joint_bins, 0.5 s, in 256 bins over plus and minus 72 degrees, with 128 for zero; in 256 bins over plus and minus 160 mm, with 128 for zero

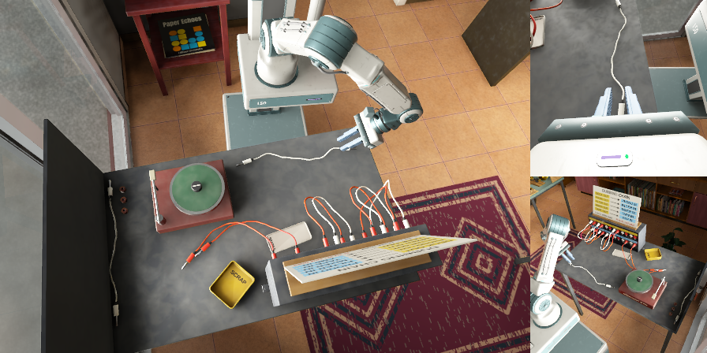R joints -5 44 52 113 124 -90 -8, 406 172 54, 7 -68 -73, -100 -9 -1, 23. Torso joints 392. Camera 881 -194 1020, -37 9 -93, 12 99 5

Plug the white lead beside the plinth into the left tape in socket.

167 107 137 154 118 155 106 54 128
